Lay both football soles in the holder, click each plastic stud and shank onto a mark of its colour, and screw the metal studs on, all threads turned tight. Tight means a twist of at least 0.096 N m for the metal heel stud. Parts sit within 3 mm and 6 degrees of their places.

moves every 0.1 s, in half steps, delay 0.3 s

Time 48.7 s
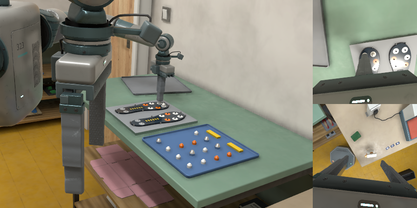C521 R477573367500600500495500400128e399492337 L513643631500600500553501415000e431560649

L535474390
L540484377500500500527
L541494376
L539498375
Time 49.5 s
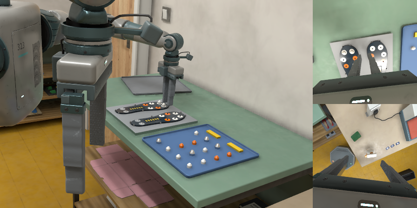C521 R478574367500600500495500400128e399492337 L521638607500600500553501415027e445564644

L540498377
L540498377
L540498377
L538498376
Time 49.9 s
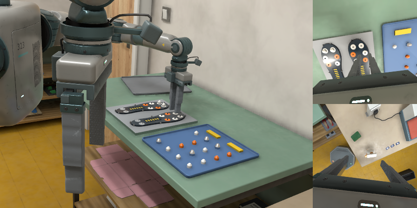C521 R478573367500600500495500400128e399492337 L528638586500600501553501415027e460567636

L539500375
L539504375
L541518376
L537530383
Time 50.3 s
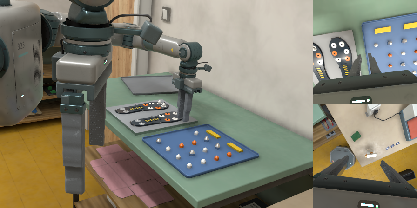C521 R478574367500600500495500400128e399492337 L535638566500600501553501415027e475570625

L527528416
hold
hold
L498500499
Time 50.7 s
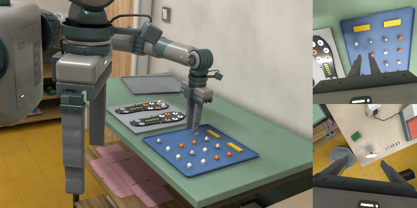C521 R478574367500600500495500400128e399492337 L542640546499600501553501415027e488574611

hold
hold
hold
hold
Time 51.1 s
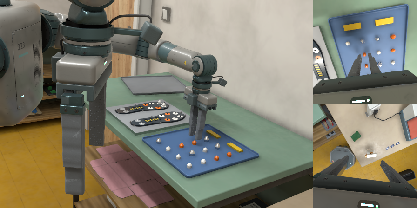C521 R478574367500600500495500400128e399492337 L544643540500600500553501415027e491575606

L498500503
hold
hold
hold
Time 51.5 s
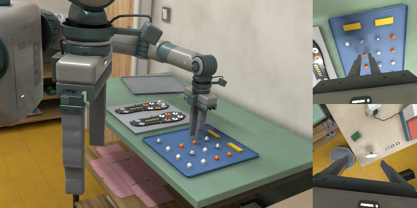C521 R478574367500600500495500400128e399492337 L544643540500600500553500415027e491575606

hold
L499514502
L500530504
L498536503
L499530502
